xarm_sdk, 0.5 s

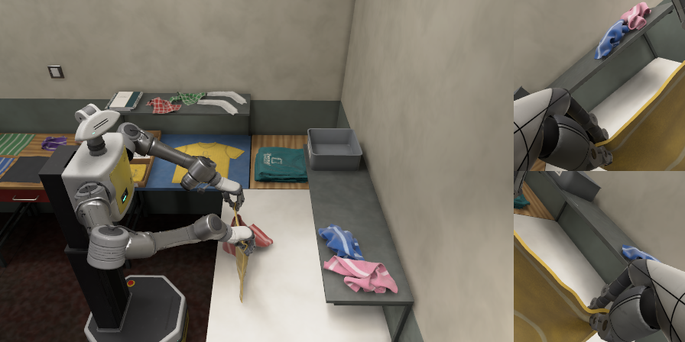R 647 -285 340, 13 4 -99, 89 44 14, 0, tips 19 54 131, 28 65 138, 3 49 134, -11 49 131. L 601 -49 341, 15 1 -99, -99 6 -15, 0, tips 18 -45 135, 26 -57 136, 7 -55 137, -11 -52 132. Base. Camera 699 -1301 1485, 0 80 -61, 100 1 0
right.set_servo_cartesian([647.2, -284.7, 339.5, 172.1, 1.2, 116.1])
right.set_gripper_position(0)
right.move_thumb(19.4, 54.2, 130.6)
right.move_index(28.2, 64.7, 138.4)
right.move_middle(3.0, 48.9, 134.2)
right.move_ring(-11.5, 49.0, 130.6)
left.set_servo_cartesian([600.6, -49.5, 341.1, -171.5, 1.4, -93.5])
left.set_gripper_position(0)
left.move_thumb(17.6, -45.3, 134.8)
left.move_index(26.1, -57.5, 136.3)
left.move_middle(7.3, -54.9, 137.0)
left.move_ring(-11.3, -51.6, 131.8)
base.move(0.0, 0.0, 0.0)

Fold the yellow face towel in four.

right.set_servo_cartesian([655.6, -291.3, 349.7, 172.2, 1.8, 119.7])
right.move_thumb(21.4, 74.1, 119.6)
right.move_index(20.2, 34.2, 125.7)
right.move_middle(5.5, 42.1, 129.7)
right.move_ring(-11.5, 51.5, 131.8)
left.set_servo_cartesian([593.5, -56.6, 350.6, -172.1, 2.2, -89.7])
left.move_thumb(21.7, -79.3, 117.8)
left.move_index(20.7, -37.4, 127.1)
left.move_middle(5.5, -41.6, 129.7)
base.move(-0.2, 0.0, 0.0)
